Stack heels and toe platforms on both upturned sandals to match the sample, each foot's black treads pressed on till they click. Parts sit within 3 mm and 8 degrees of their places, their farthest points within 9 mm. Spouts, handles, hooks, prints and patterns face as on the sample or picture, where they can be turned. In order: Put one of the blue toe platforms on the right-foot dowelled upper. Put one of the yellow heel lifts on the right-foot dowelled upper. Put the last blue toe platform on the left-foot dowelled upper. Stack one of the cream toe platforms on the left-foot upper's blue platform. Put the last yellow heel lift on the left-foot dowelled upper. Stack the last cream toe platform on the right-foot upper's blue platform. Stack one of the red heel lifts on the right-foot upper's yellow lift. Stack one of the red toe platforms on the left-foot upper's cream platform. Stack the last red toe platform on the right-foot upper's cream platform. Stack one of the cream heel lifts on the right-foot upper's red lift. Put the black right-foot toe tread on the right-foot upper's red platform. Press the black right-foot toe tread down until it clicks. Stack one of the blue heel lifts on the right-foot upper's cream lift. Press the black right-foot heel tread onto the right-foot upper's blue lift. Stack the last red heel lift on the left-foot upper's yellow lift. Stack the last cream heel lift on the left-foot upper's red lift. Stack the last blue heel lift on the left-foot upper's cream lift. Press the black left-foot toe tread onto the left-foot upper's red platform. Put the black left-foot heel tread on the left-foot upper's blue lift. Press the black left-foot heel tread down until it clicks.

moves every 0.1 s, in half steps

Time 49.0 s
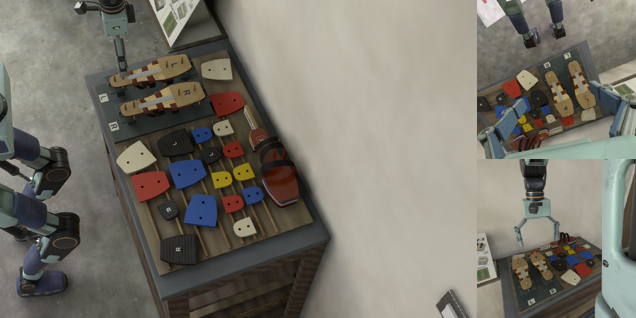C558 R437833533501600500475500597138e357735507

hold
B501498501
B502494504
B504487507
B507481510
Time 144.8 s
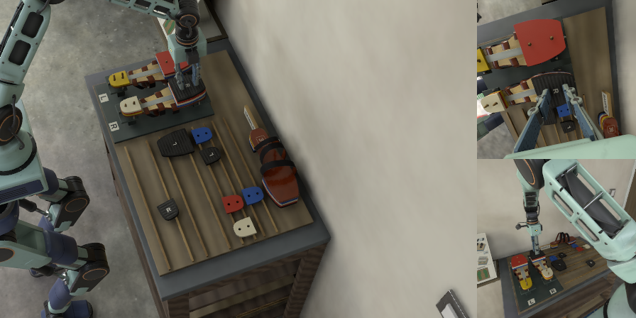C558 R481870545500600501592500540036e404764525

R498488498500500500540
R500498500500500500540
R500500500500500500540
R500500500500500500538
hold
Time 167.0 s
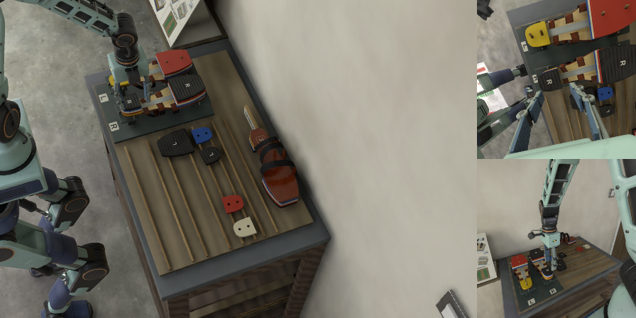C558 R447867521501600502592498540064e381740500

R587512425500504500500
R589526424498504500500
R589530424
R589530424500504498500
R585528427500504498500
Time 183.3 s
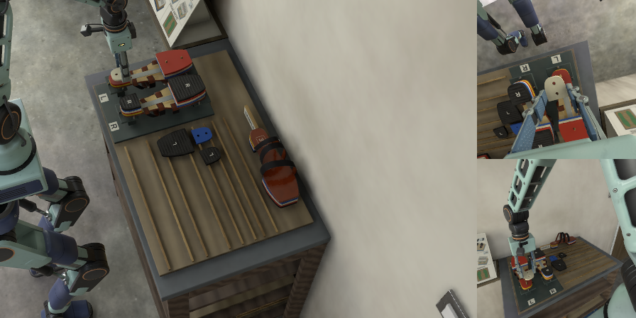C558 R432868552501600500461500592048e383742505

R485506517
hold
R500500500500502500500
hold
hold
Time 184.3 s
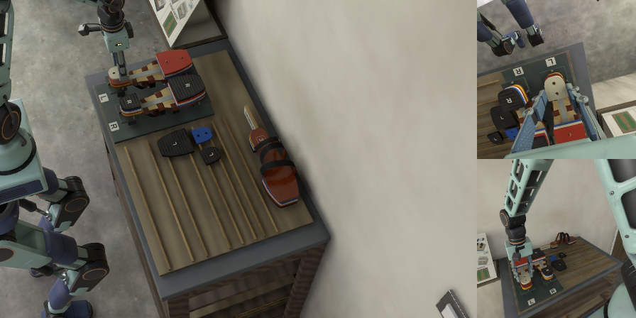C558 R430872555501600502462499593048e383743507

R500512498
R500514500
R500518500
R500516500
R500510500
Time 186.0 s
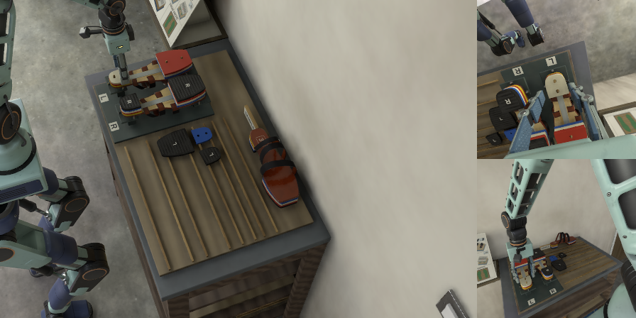C558 R431872554501600502462499593061e384744507

R577464451
R599478439
R606492433498500500500
R610500433e550518508
R608502433
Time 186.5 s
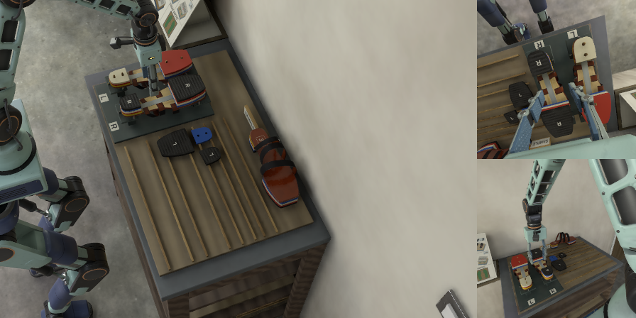C558 R457867538500600501462499593061e394745504

R612500430
R608504433
R606518433
R596538441
R566572458
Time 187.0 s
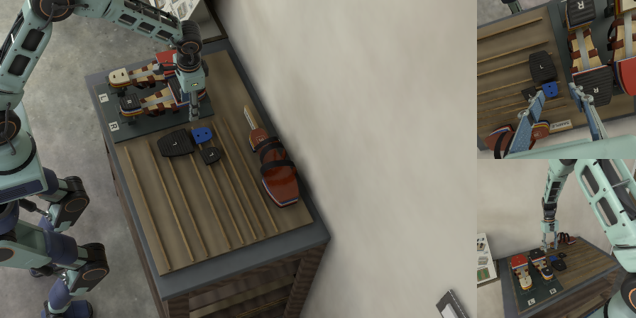C558 R487871519500600501462499593061e414754503

R537596478
R515584493
R506556497
R500526500500498498500
hold
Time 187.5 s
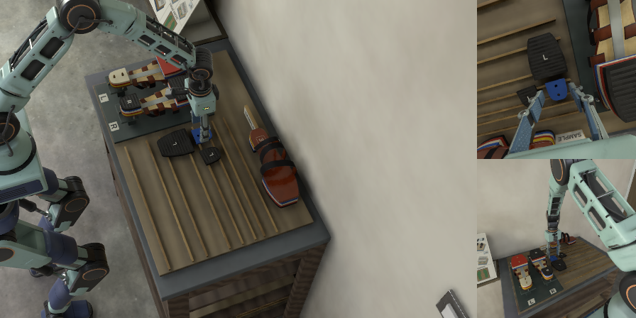C558 R492889516500600500461500592061e424764505

hold
hold
R500512500
R500524500
R500526500
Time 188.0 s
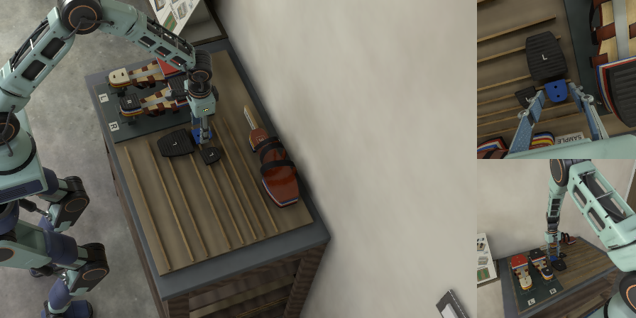C558 R492892516501600500461500592061e425765506

R500522500
R500514500
R500508500
hold
R500502500
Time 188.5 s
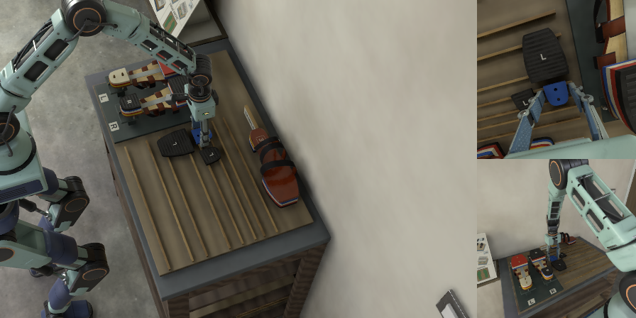C558 R492895516501600500461500592061e426767506

R500502500500500500484
hold
hold
hold
hold
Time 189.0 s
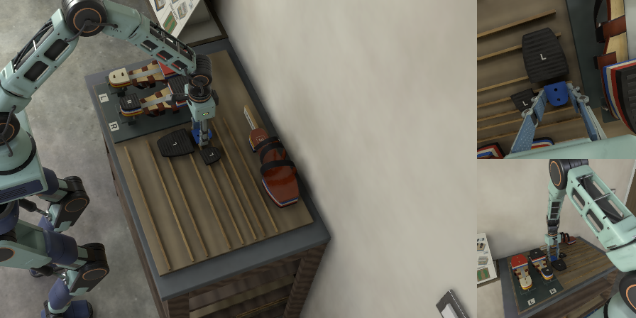C558 R492895516501600500461500592049e426767506

hold
hold
hold
R498480500e489492504
R496456501500496500500
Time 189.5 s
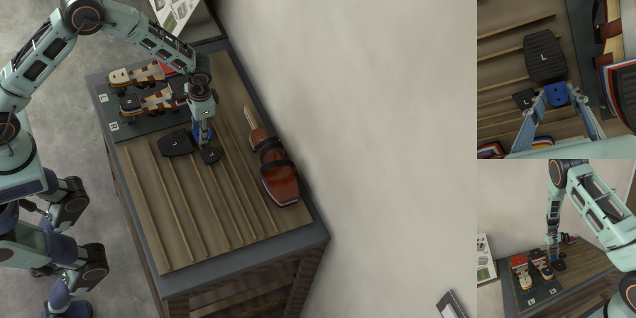C558 R492892516501600500461500592048e425766507

R491422506500488500500
R486396511500478500500
R470392517500458500500
R458408525498440502500
R449446533498424502500
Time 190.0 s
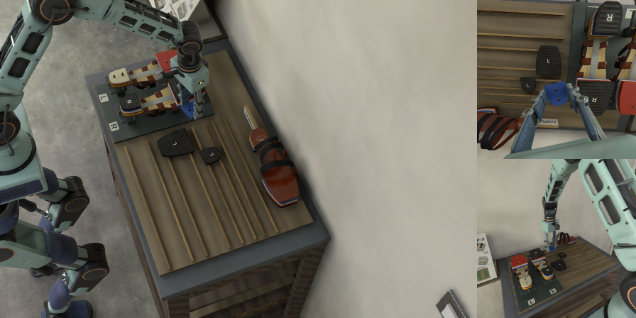C558 R484867521502600501429501570048e412752500

R443482536500416502500
R441500536500414500500
R441500536500412500500
R440500539500412502500
R442500538500414502500
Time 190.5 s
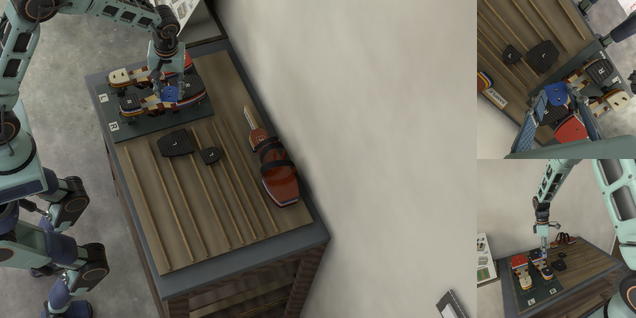C558 R467866531501600501400501495048e405746496

R441502536500414500500e477488496
R439500537500412500500e477488496
R439500537500412502500e483490495
R443500536500414502500
R442502538500412502500
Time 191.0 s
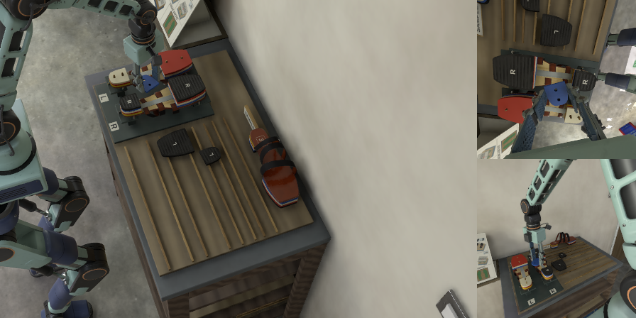C558 R451867541500600501437501422048e399743494

R441500536502414502500
R439500537502414502500
R441502536500414500500
R441508536500414500500
R447512533500420502500
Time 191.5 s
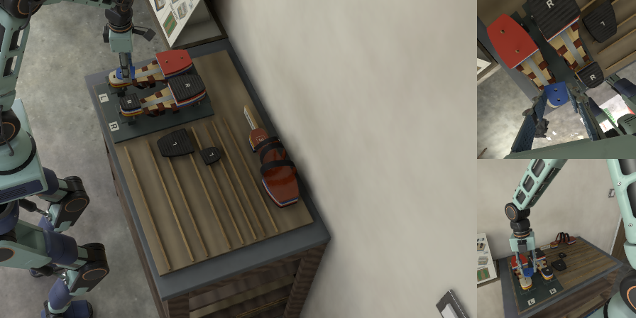C558 R435868551500600500515500401048e397742494

R460510525500440502500
R474508516500462502500
R487504508500480502500
R496502503
hold
hold
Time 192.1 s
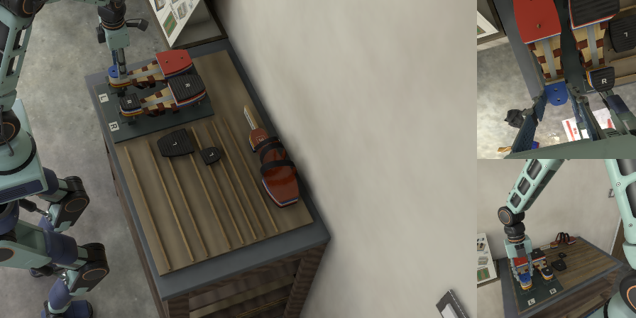C558 R430869555499600500539501408048e398743495

R500506500
R500512500
R500512498
R500510498
R500510500
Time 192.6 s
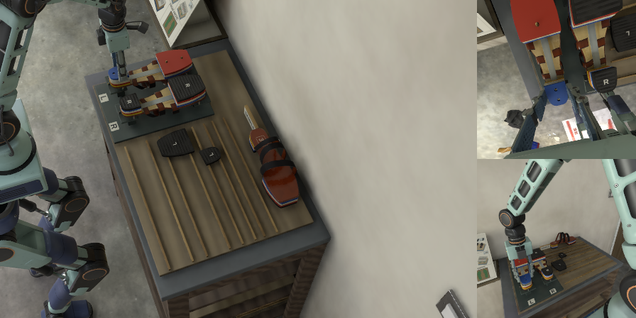C558 R430872554499600500539501408048e399744496

R500510502
R500512500
R500512500
R500508500
hold
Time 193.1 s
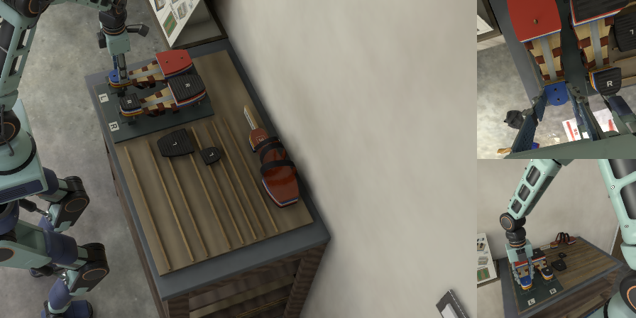C558 R430874554499600500539501408048e400745497

hold
hold
R500500500500500500513
hold
hold
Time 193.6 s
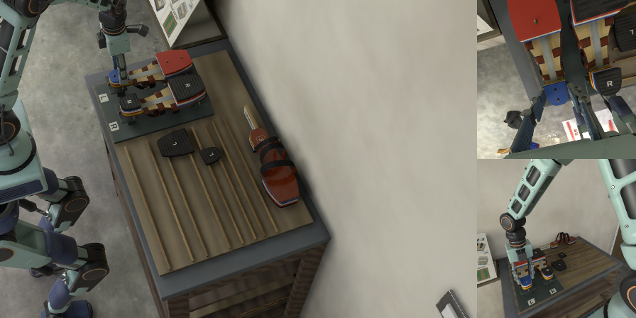C558 R430874554499600500539501408059e400745497

hold
hold
hold
R504484497500504500540
R511468490500512500540
R531464464500532500539
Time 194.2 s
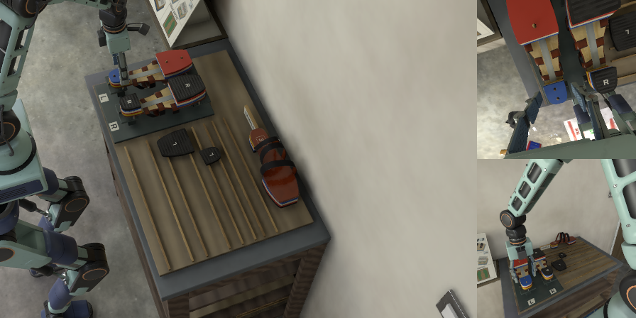C558 R431871553499600500535501406078e398743496

R553470440500554500500
R567482426500568500500
R570494423500574500500
R572500421498576500500
R572502421498576498500
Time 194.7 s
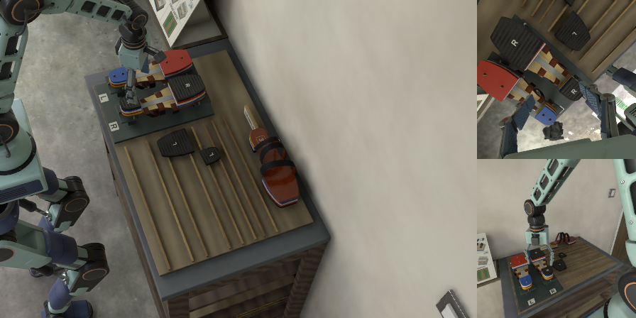C558 R448867534499600501473501404106e398741488

R572506421500576498500e513504496
R572512421500574498500
R565530428498568498500
R558554435498560498500
R548576447498550498500
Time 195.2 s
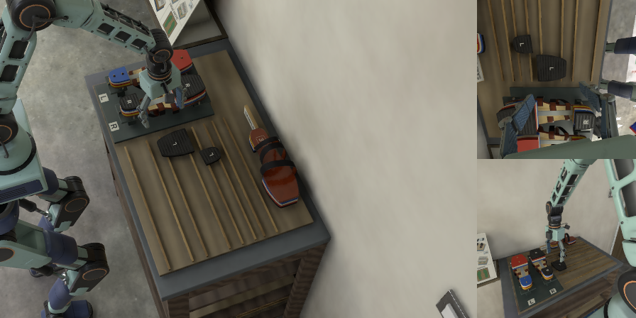C558 R467874513500600501418501442105e407745488

R536582461498536498500
R524566476500524498500
R516544485500514498500
R507520493500506498500
hold
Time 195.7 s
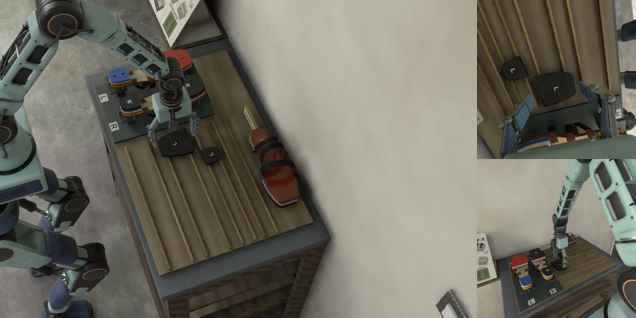C558 R474889507501600500408501461106e418752490

hold
R500498500500500500500
R500500500
R500504500
R500518500
R500534500
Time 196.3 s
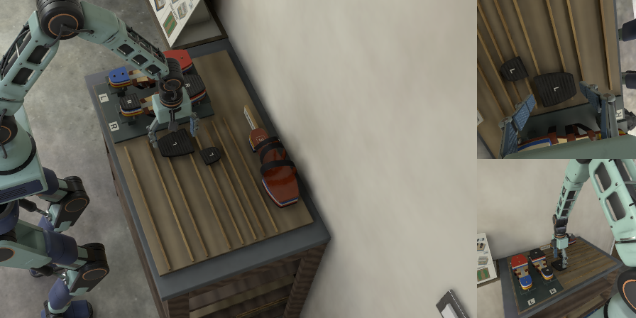C558 R474890507501600500408501462105e419753491

R500534500
R500522502
R498514500
R500508500
R500504500
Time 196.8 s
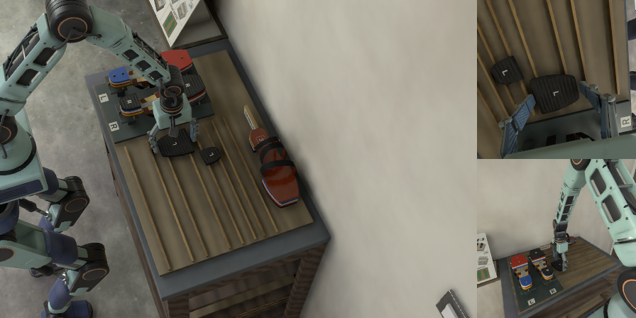C558 R473897507501600500408501462106e422756492

hold
hold
R500500500500500500482
hold
hold
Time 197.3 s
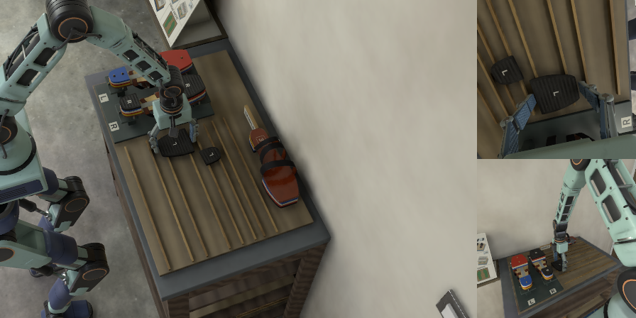C558 R473897507501600501408501462098e422756492

hold
hold
hold
hold
hold
R500482502500502500500
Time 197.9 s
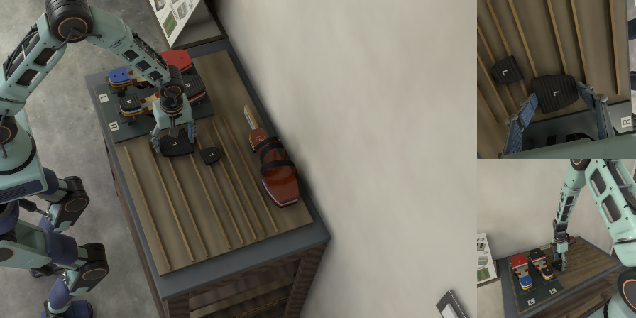C558 R473897507501600501408501462091e422756492

R501458504500506500500
R500426514500520500500
R498400527500538500500
R496392539500554500500
R498404549500564502500
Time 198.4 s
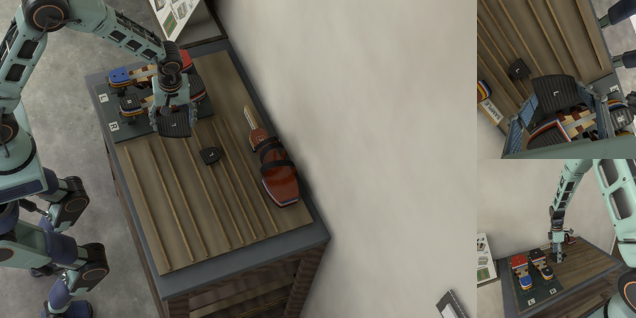C558 R473875512502600501401502488091e409747491

R499442555500574502500e467494532
R497480557500580500500
R496500561500584500500
R496502560500586500500
R498502561500586500500
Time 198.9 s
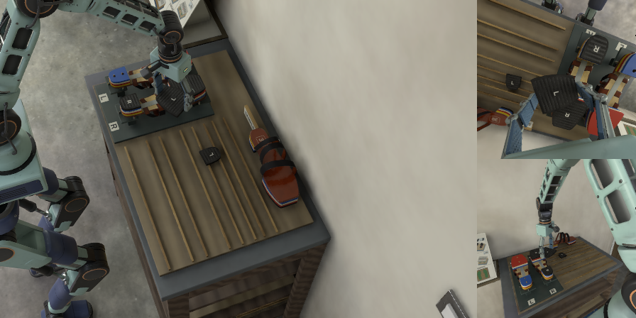C558 R472868528501600500421501561091e404748502

R498500559500582500500
R498500559502582500500
R498500559502584500500
R496500558500584500500
R496500560500584500500
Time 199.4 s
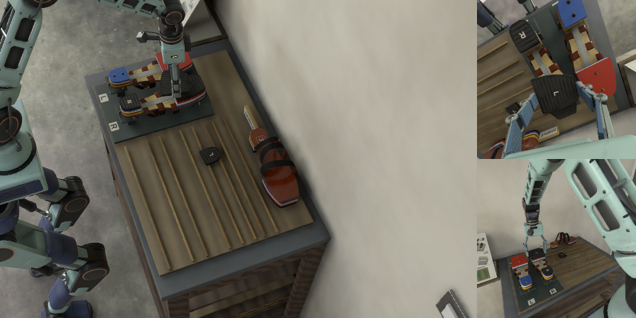C558 R471868545501600500488500599091e401753514

R496500561502584500500e482528552
R498500559502584500500e482530552
R498500559500586498500e486530547
R497500557500584500500e487532543
R497504557500582500500e489534542
